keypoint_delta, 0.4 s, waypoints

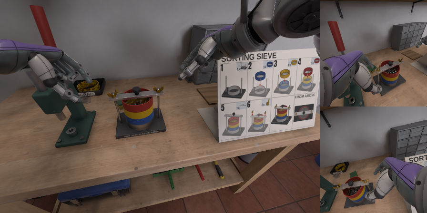R 62 133 318, -67 74 5, 17 8 98, 42, tips 15 8 124, 15 86 126, 6 43 74, -10 40 66. L -191 154 263, 48 87 11, 5 9 -99, 41, tips 15 -8 125, 15 -85 125, 6 -44 74, -10 -40 66. Base. Head -11 39. Camera 382, 0 63 78, 100 0 0

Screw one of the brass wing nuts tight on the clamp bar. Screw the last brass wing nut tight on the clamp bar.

R539507492477464486454456479t501500500i500501500m500500500r500500500 L450501461580435537545443540t500500500m500500499r500500499 B500500500 E500500
